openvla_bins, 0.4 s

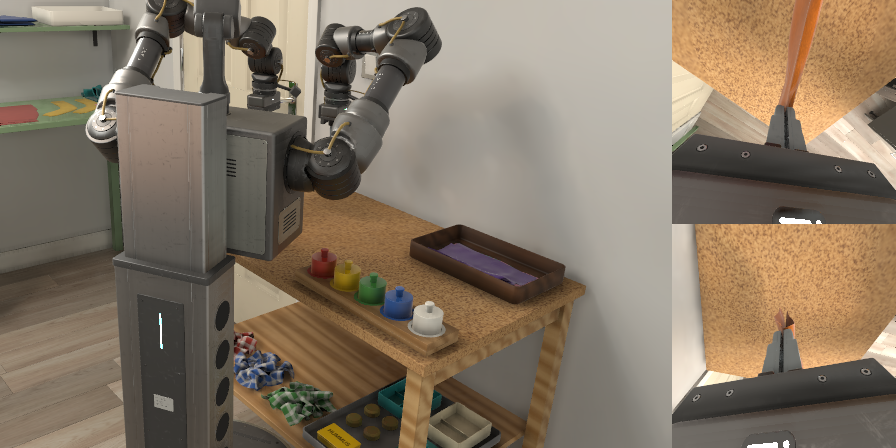R -4 -202 1828, -6 93 37, -33 33 -88, 2. L -198 -238 1888, -6 93 36, -34 32 -89, 2. Base. Camera 687, 6 -93 -36

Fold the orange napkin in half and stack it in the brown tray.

128 128 127 128 128 128 12 129 128 128 128 128 128 10 128 128 93
